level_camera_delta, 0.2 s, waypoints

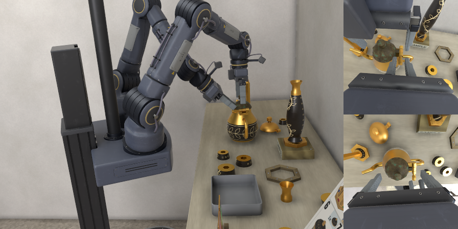R 239 406 1326, -1 100 -7, -4 -7 -100, 110. L 196 419 1281, 72 69 -3, -4 0 -100, 22. Base. Camera 585, -3 32 95, 100 10 0

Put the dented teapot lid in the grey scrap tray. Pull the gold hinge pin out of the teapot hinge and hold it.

R503520499500499500500 L502519500 B500500500
